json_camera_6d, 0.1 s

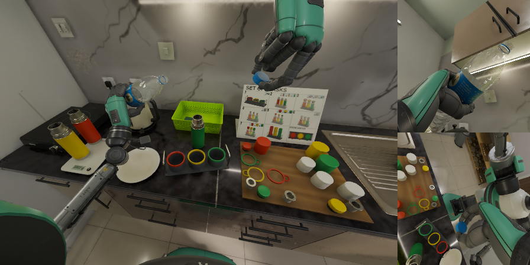R 128 -112 264, -27 46 84, 33 87 -37, 23, tips 15 27 124, 24 65 125, 6 65 125, -10 43 56, -22 42 51. L -221 -134 472, 19 -63 76, 34 76 55, 44, tips 21 -18 123, 19 -80 125, 3 -74 128, -12 -77 121, -28 -80 109. Base. Head 10 40. Camera 552, -1 -74 -67
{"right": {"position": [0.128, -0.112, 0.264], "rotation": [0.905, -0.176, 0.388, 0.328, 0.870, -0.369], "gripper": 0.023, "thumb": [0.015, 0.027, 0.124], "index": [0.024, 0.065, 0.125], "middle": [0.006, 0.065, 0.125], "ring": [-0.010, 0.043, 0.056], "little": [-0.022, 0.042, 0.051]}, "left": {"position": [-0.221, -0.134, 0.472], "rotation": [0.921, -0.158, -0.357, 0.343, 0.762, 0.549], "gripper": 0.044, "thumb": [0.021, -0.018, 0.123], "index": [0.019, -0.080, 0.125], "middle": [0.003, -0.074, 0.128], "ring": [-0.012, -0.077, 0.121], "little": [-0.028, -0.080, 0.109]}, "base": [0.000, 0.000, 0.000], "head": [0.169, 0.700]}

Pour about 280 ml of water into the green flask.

{"right": {"position": [0.128, -0.112, 0.263], "rotation": [0.905, -0.176, 0.388, 0.328, 0.870, -0.369], "gripper": 0.008, "thumb": [0.017, 0.048, 0.117], "index": [0.022, 0.054, 0.122], "middle": [0.006, 0.055, 0.121], "ring": [-0.010, 0.043, 0.056], "little": [-0.022, 0.042, 0.051]}, "left": {"position": [-0.221, -0.134, 0.472], "rotation": [0.923, -0.153, -0.353, 0.337, 0.764, 0.550], "gripper": 0.029, "thumb": [0.020, -0.062, 0.108], "index": [0.020, -0.062, 0.123], "middle": [0.004, -0.051, 0.120], "ring": [-0.012, -0.072, 0.120], "little": [-0.028, -0.078, 0.109]}, "base": [0.000, 0.000, 0.000], "head": [0.169, 0.699]}
